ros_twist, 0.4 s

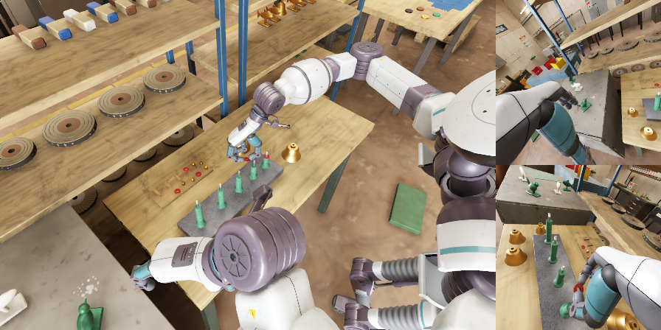R 678 -146 139, -23 10 -97, 88 45 -16, 7, tips 24 37 134, 27 73 135, 9 56 79. L 593 398 437, 0 -1 -100, -97 -24 0, 119, tips 21 14 152, 30 -130 154, 6 -130 154. Base. Camera 445 544 992, 20 -61 -77, -94 -34 3

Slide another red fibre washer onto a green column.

right_twist: {linear: {x: -0.051, y: -0.033, z: -0.005}, angular: {x: 0.05, y: 0.05, z: -0.04}}
right_gripper: {position: 0.000}
right_thumb: {thumb_x: 0.000, thumb_y: 0.000, thumb_z: 0.000}
right_index: {index_x: 0.002, index_y: 0.004, index_z: 0.001}
right_middle: {middle_x: 0.000, middle_y: 0.000, middle_z: 0.000}
left_twist: {linear: {x: 0.000, y: 0.000, z: 0.000}, angular: {x: 0.00, y: 0.00, z: 0.00}}
left_gripper: {position: 0.119}
left_thumb: {thumb_x: 0.000, thumb_y: 0.000, thumb_z: 0.000}
left_index: {index_x: 0.000, index_y: 0.000, index_z: 0.000}
left_middle: {middle_x: 0.000, middle_y: 0.000, middle_z: 0.000}
cmd_vel: {linear: {x: 0.000, y: 0.000}, angular: {z: 0.000}}
